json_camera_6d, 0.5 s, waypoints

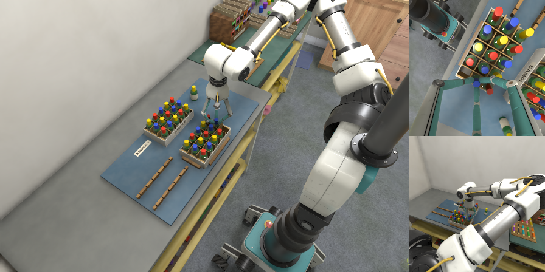R 47 -64 991, 0 60 80, -84 -44 33, 13, tips 0 -14 199, 12 6 199, -10 6 199. Base. Camera 1666, 0 -60 -80
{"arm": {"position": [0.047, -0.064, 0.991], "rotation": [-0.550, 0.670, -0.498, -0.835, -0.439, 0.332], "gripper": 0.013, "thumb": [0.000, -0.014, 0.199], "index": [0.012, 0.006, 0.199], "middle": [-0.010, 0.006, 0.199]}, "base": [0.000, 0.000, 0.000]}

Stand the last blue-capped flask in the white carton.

{"arm": {"position": [0.038, -0.094, 0.984], "rotation": [-0.550, 0.670, -0.498, -0.835, -0.439, 0.331], "gripper": 0.027, "thumb": [0.000, -0.021, 0.199], "index": [0.018, 0.010, 0.199], "middle": [-0.018, 0.010, 0.199]}, "base": [0.000, 0.000, 0.000]}
